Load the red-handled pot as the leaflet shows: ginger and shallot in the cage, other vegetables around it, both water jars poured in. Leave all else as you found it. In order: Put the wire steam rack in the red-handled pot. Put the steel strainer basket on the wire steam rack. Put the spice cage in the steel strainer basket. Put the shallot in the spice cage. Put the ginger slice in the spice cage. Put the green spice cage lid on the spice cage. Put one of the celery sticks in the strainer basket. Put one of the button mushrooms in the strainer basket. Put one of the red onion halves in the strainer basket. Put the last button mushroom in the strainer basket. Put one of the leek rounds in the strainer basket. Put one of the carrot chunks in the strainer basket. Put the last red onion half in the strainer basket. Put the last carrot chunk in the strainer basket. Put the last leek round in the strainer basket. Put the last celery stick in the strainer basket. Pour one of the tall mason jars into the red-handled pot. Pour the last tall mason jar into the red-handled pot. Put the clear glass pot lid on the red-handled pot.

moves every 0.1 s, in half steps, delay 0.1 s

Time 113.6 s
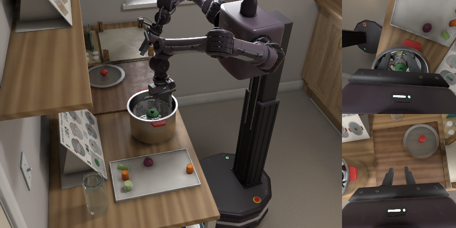C540 R464757679448584488478500598031e530702754 L499769572509599490414502449046e552669540

L552538415505480506500e554520428
L550538416505480506500
L550538416505480506500e564540428
L551538413505480506500e569548432
L551538413504480505500e574552439
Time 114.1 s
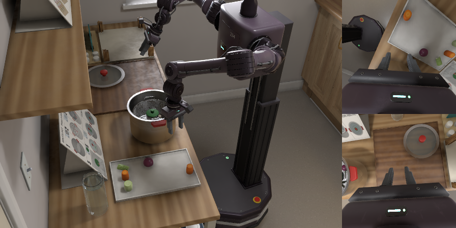C540 R464757680448584488478500598031e531703754 L512780549505600496425501434046e570677519

L549540417504480505500e575552447
L545544420504482505500e574554456
L538552433504486505500e555556470
L531556450501488504500e536554481
L517552473
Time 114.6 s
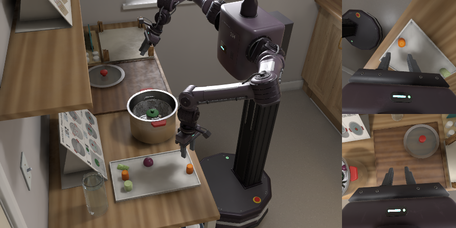C540 R464757679448584488478500598031e531702754 L524793528501600500437501423046e588692509

L506540491
L502522499500500500500
hold
hold
hold
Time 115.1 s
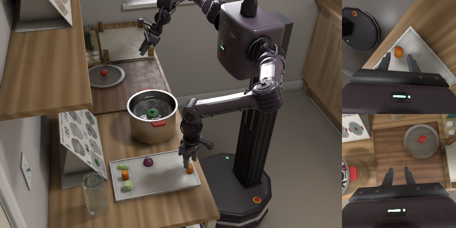C540 R464757679448585488478500598031e531702754 L525800526500600500438500421046e588695508

hold
hold
L500500503
hold
hold
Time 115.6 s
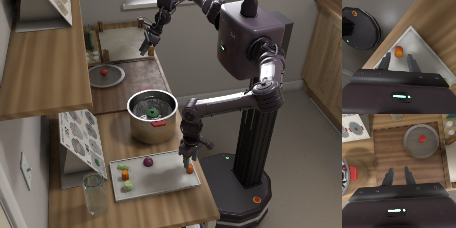C540 R464757679448584488478500598031e531702754 L525800526500600500438500421046e588695509

hold
L501514502e493514500
L501530502e494530499
L501534502e487522502
L501528502500500500460e485516503
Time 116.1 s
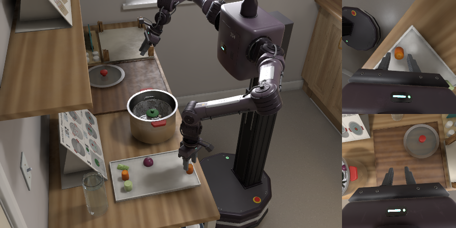C540 R464757679448584488478500598031e531703754 L525806526501600500438500421046e586699509

L500518500500500500460e493510500
L503510500500500500460e496508501
L503502500498500501460e496500501
L501498502498500501471
hold
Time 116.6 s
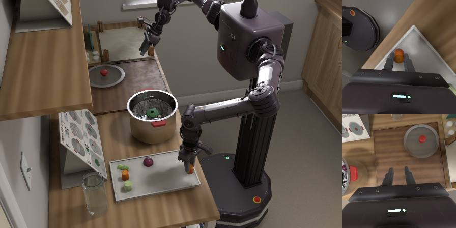C540 R464757679448584488478500598031e531702754 L525808526500600499438500421026e586700509

L503500500
hold
hold
L503476500500500503500
L503450500498500507500
L502424499494500509500
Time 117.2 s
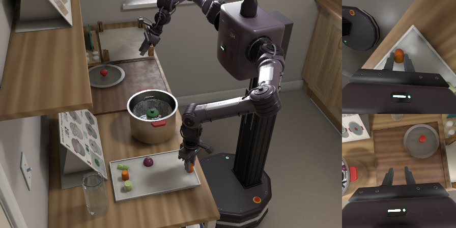C540 R464757679448585488478500598031e531703754 L525803526498600499438497421025e589699508

L501406502493500510500
L498396507491500511500e535470497
L495400516493502510500e523464501
L480412537496506508500
L466430559499508506500
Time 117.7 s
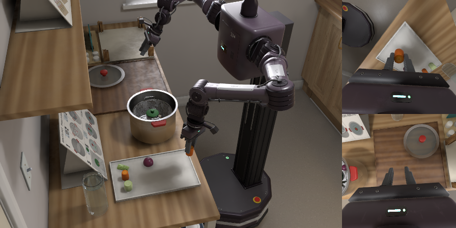C540 R464757679448584488478500598031e530703754 L522777530487599492438486423025e596691508

L456456579504512502500e437462519
L449476589507514500500e421456528
L447484593506514498500
L448486592507514500500
L451486593507514500500
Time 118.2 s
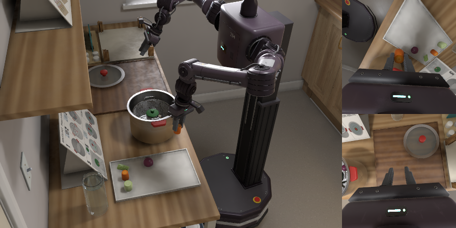C540 R464757679448585488478500598031e530703754 L508770554487599498429490431025e577682515

L450486591507514500500
L450486591507516500500e425488550
L448486592507516500500e428488555
L448486592507514500500e432494557
L450486591507514500500e434498563
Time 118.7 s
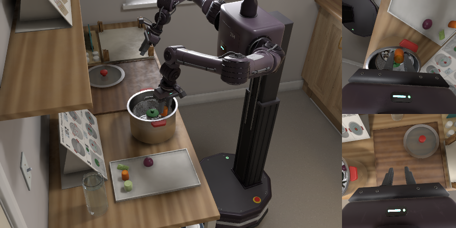C540 R464757679448584488479500598031e531703754 L494767579489599506419495441025e557679528

L449484589507514500500e438498568
L450486588507514500500e441500572
L454490586506514498500
L459496579507512500500
L468518558506508501500
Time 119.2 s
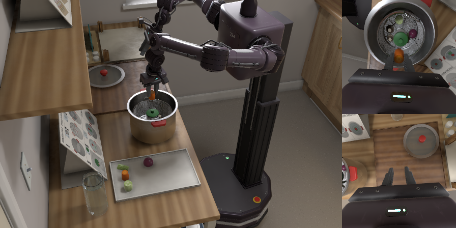C540 R464757679448585488478500598031e531702754 L479764604492599514412500452025e542680547

L482544533503506500500
L495566514
L501578502
L503584498
L502584499
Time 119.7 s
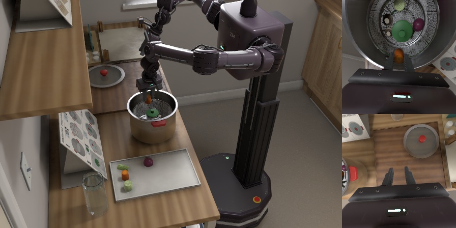C540 R464757679448584488478500598031e530702754 L477782608493599515411500454025e537691552

L503584500
L504578499
L503564498
L503544498501500502512
L503526498
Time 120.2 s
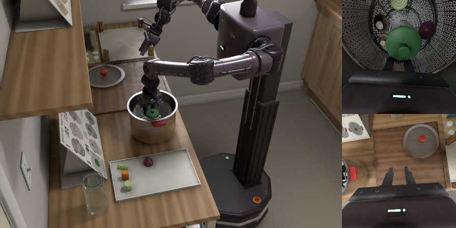C540 R464757679448585488479500598031e530702754 L476802608492599515411500454025e535702554

L503512498
hold
hold
hold
hold
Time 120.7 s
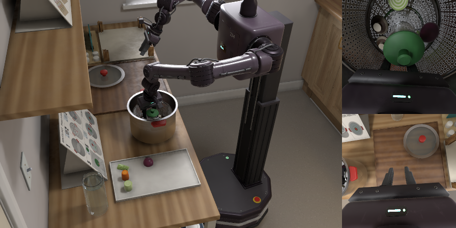C540 R464757679448584488478500598031e530702754 L477803608492598515411500454037e535703554

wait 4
L504498499
hold
L503498498
hold
hold
L504476499500502500500
L504450499
L503426498498504501500e503454498
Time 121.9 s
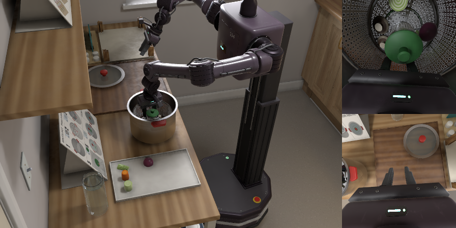C540 R464757679448585488478500598031e530702754 L477798608492598516411500455037e535700553

L504410492497506500500e504444502
L505404479497510500500e509442496
L505412459496514498524
L505432432496516498500
L505454412494520499500
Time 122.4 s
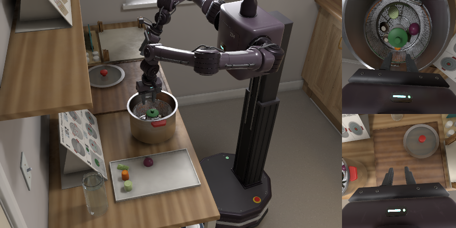C540 R464757680448584488478500598031e530702754 L477775600494599513406499465037e540685548

L506476399494522499500
L508490395494522499500
L508494395493520498500e522482476
L506494396493520498500e518480484
L506494396494522499500
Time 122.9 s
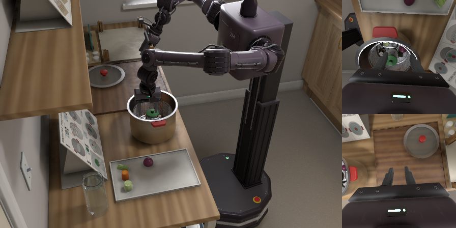C540 R464757679448584488478500598031e531703754 L478772571498600508401499484061e547679539

L508496395493522500500
L507500394493520500500
L505506398494520499500
L505526412494520499500
L505546432494516499500e492534493
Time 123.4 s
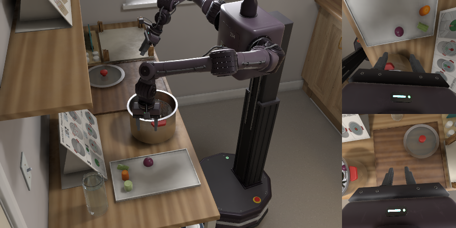C540 R464757679448584488478500598031e531703754 L479774544499600503400499505061e551679534

L505566456494512499500e489554491
L505576479497508500500e485558496
L504580492497506500500e482558503
L502576499498506501500e483550507
L503562500498504501500e486546508
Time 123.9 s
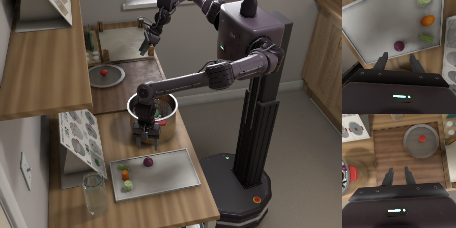C540 R464757679448584488478500598031e531703754 L479794538500600501401500513061e548693533

L504544499e491538504
L504522499e494522505
Le497510502
hold
hold
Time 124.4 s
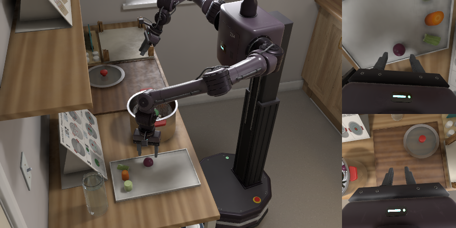C540 R464757679448585488478500598031e531703754 L479800538500600500401500514061e547698533

L503514500
L503530500
L503540500
L503540500
L504536502
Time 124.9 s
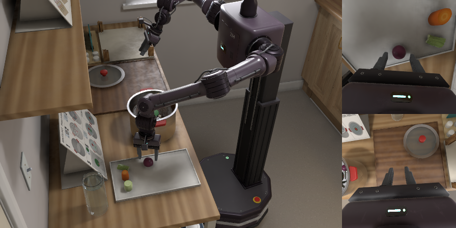C540 R464757679448585488478500598031e531703754 L479808538500600500401500514061e546703535

L503526500500500500460
L503516500500500500460
L503510500501500502460
hold
L504498499500500500460
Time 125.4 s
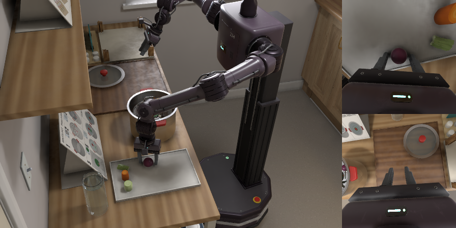C540 R464757679448584488478500598031e531703754 L479813538500600500401500514046e545706536

L504498499500500500460
L503498500500500500490
L503498500500500500490
L502498499500500500490
L503498498500500500490
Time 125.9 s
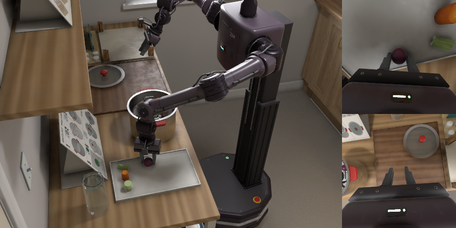C540 R464757679448584488478500598031e531703754 L479813538500600500401500514041e545706536

hold
hold
hold
L503474500
L503446500
L504418499
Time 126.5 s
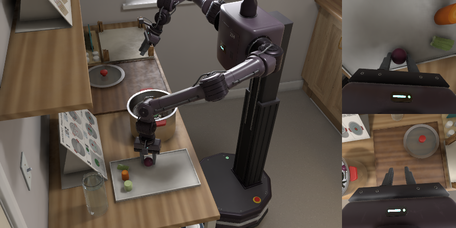C540 R464757679448585488478500598031e531703754 L479809538500600500401500514041e546703534

L504402499500500500500
L504392502500502500500e512440493
L506394505500506500500e510438500
L511404522500522500500
L516418543502538499500
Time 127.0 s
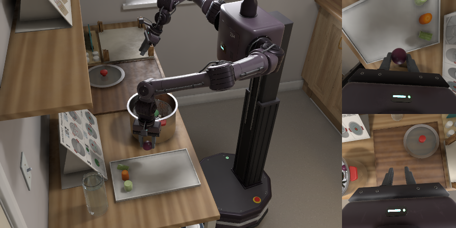C540 R464757679448584488478500598031e531702754 L480782540499600500402500518041e551686531

L521442556502550499500
L523466562500556500500
L524484564500558500500
L524490564500558500500
L524492564500558500500e493478520
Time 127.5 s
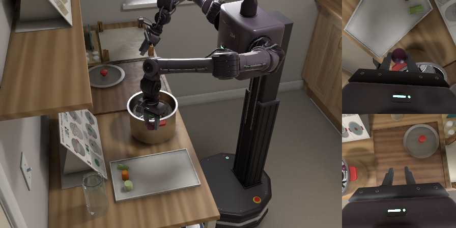C540 R464757679448584488478500598031e531702754 L485771556500600500423500563041e553678533

L524492564500558500500
L524492564500558500500
L523492565502558499500
L523492565502558499500
L524492564500558500500
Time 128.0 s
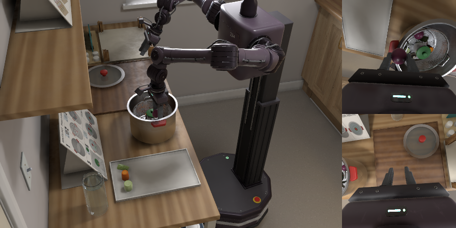C540 R464757679448584488478500598031e531703754 L491769574500600500468500595041e551673539

L524492564500558500500
L523496562500558500500
L522516553502550499500e482494530
L518538541502538499500
L509562523501522502500
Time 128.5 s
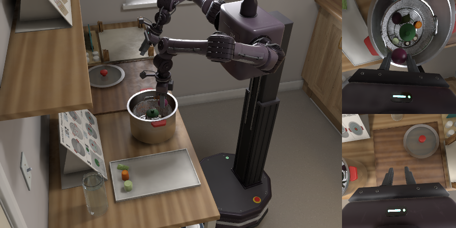C540 R464757680448584488478500598031e530702754 L496771590501600499519500598041e547670546

L505580506
L504586499
L503582498
L503566498
L503548500500500500511
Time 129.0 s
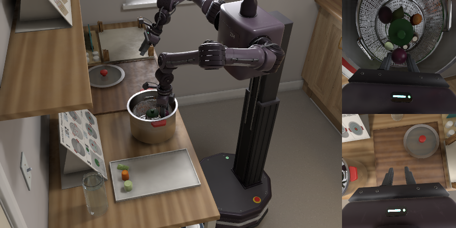C540 R464757679448585488478500598031e530702754 L497793592500600500525500597041e541683547

L503526500
L502512499
hold
hold
L504498499
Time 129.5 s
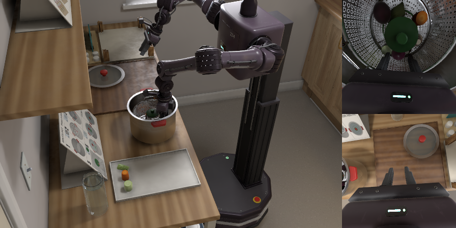C540 R464757679448584488478500598031e531702754 L496798592500600500525500597052e539686548

hold
hold
hold
L503476498500498503500
L502450499500496503500e512466496
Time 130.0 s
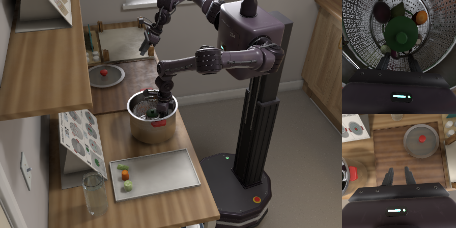C540 R464757679448585488478500598031e531702754 L497798593500600500525500597052e540685548

L502422499500492503500
L502406499500490503500
L501398494498490504500
L496402488498488504494
L485426469498482507500
